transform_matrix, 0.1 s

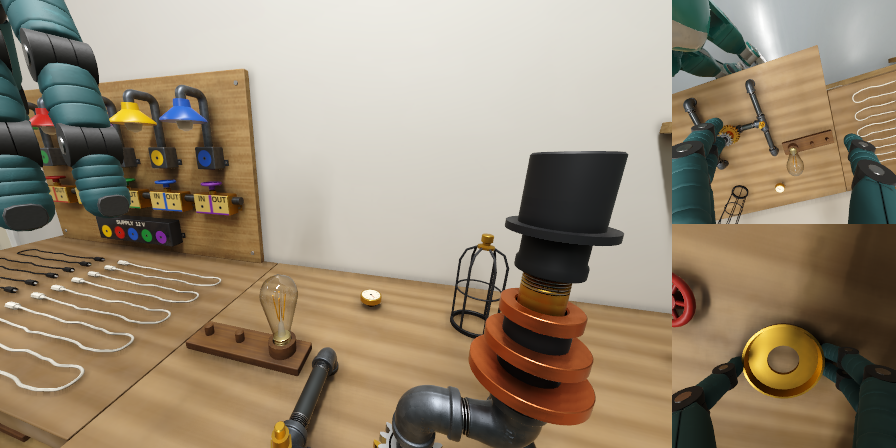R 382 -652 17, 0 1 -100, -9 -100 0, 80, tips 0 -50 146, 12 47 146, -12 47 146. L 352 146 300, 0 0 -100, 64 77 0, 126, tips 0 76 145, 12 -74 147, -12 -74 147. Base. Head -4 16. Camera 201 -7 312, 96 -7 -28, -7 -100 0
right matrix: 0.996 -0.091 -0.003 0.382 -0.091 -0.996 0.005 -0.652 -0.003 -0.005 -1.000 0.017; gripper: 0.080; thumb: 0.000 -0.050 0.146; index: 0.012 0.047 0.146; middle: -0.012 0.047 0.146
left matrix: -0.765 0.643 0.001 0.352 0.643 0.765 -0.003 0.146 -0.002 -0.002 -1.000 0.300; gripper: 0.126; thumb: 0.000 0.076 0.145; index: 0.012 -0.074 0.147; middle: -0.012 -0.074 0.147
base: 0.000 0.000 0.000
head: -0.070 0.279

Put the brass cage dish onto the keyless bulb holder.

right matrix: 0.996 -0.091 -0.002 0.382 -0.091 -0.996 0.005 -0.652 -0.003 -0.005 -1.000 0.024; gripper: 0.065; thumb: 0.000 -0.032 0.144; index: 0.012 0.031 0.145; middle: -0.012 0.032 0.146
left matrix: -0.777 0.630 0.001 0.358 0.630 0.777 -0.003 0.153 -0.002 -0.002 -1.000 0.295; gripper: 0.121; thumb: 0.000 0.067 0.145; index: 0.012 -0.065 0.147; middle: -0.012 -0.066 0.147
